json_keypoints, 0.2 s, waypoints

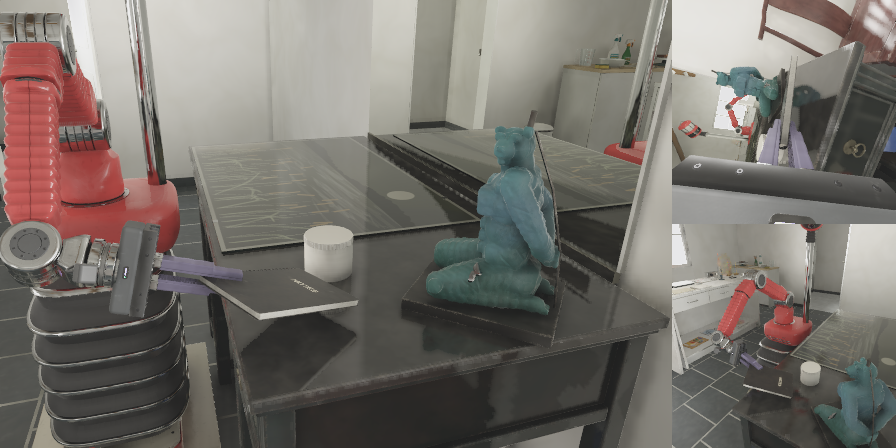R 704 273 82, 10 96 -25, 12 -27 -96, 13. Camera 1418 204 461, -88 29 -37, 30 95 1
{"arm": {"points": [692.3, 157.4, 112.4, 702.1, 277.2, 97.5, 706.0, 268.5, 66.1]}}

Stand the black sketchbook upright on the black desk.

{"arm": {"points": [700.9, 182.1, 160.8, 698.9, 296.5, 123.0, 703.8, 288.8, 105.0]}}
